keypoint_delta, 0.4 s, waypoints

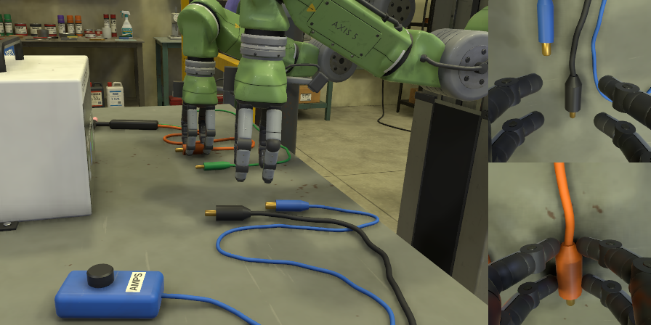R -92 275 930, -5 100 -2, 27 0 -96, 12, tips 18 -15 147, 18 13 147, -18 17 147, -18 -18 147. L 18 208 620, -5 100 -1, 4 0 -100, 45, tips 18 31 146, 18 -30 147, -18 -30 147, -18 30 147. Base. Camera 293, 1 31 95, 100 -3 0

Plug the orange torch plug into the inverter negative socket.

R489482498503501489497501512t500527485i500463478m500460477r500540476 L500500500500500505500500496t500500500i500500500m500500500r500500500 B500500500
